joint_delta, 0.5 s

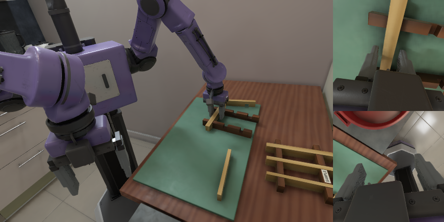R joints 133 12 51 79 111 91 -149, 536 -55 237, 0 1 -100, -21 -98 -1, 94. L joints 140 -3 -41 132 61 -29 39, 294 459 41, -5 10 -99, 91 41 0, 38. Torso joints 704. Base. Camera 835 -24 520, -78 35 -52, 48 87 -14

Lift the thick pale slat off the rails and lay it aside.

R500500500499500500500500 L499501501499500501500462 B500500500
